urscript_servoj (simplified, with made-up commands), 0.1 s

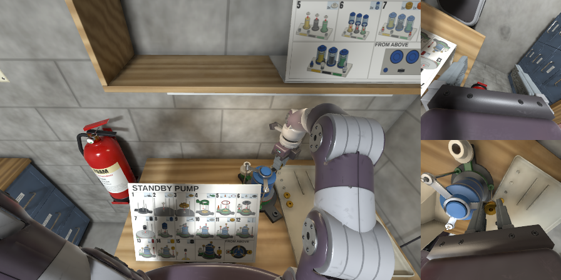R joints 10 23 22 81 1 53 133, 495 -267 187, 1 1 -100, 59 -81 0, 24. L joints 69 -11 25 134 0 32 -52, 136 387 178, 0 -1 -100, -30 95 -1, 94. Torso joints 768. Base. Camera 24 2 769, 72 1 -69, 1 -100 0
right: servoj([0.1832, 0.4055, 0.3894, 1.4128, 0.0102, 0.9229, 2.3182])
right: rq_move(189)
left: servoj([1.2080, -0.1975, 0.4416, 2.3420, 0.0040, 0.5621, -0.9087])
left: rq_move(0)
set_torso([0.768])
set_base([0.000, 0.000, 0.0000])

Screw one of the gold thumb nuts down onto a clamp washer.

right: servoj([0.1832, 0.4075, 0.3882, 1.4098, 0.0048, 0.9271, 1.8638])
right: rq_move(161)
set_base([0.000, 0.000, 0.0001])
